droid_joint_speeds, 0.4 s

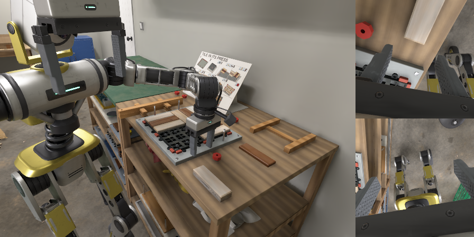R joints 152 16 -121 75 -33 100 -132, 394 -86 1258, 0 0 -100, 0 -100 0, 110. L joints 77 47 -68 100 83 -103 36, 456 222 959, 0 0 -100, -24 -97 0, 64. Torso joints 393. Base. Camera 718 -288 1364, -51 72 -46, 81 58 2

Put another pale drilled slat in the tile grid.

[0.00, 0.00, 0.00, 0.00, 0.00, 0.00, 0.00, 0.00, -0.05, -0.26, -0.09, -0.38, -0.17, 0.13, -0.42, 0.42, 0.000, 0.000, 0.000, 0.000]
